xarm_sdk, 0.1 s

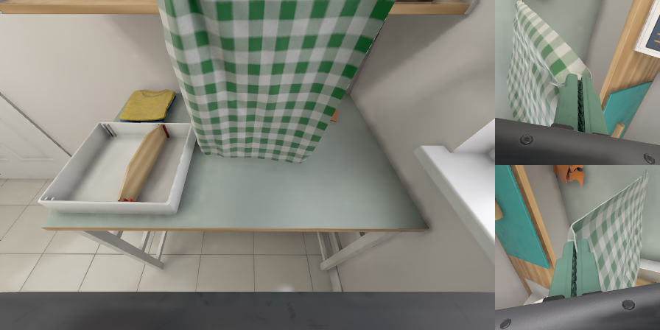R 505 -175 1283, 61 1 -79, -79 0 -61, 2. L 504 118 1278, 62 -1 -79, 79 -1 62, 3. Base. Head 0 52. Camera 199 0 1278, 61 0 -79, 0 -100 0
right.set_servo_cartesian([505.4, -175.1, 1283.1, -142.3, 0.3, -89.6])
right.set_gripper_position(15)
left.set_servo_cartesian([504.1, 118.2, 1278.4, 141.8, 0.0, 89.3])
left.set_gripper_position(22)
base.move(0.0, 0.0, 0.0)
head.move(0.0, 52.1)

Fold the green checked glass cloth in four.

right.set_servo_cartesian([505.9, -177.8, 1282.0, -142.2, -0.2, -90.3])
right.set_gripper_position(0)
left.set_servo_cartesian([504.3, 121.4, 1277.2, 141.8, -0.4, 89.9])
left.set_gripper_position(39)
base.move(-54.5, -1.0, -0.1)
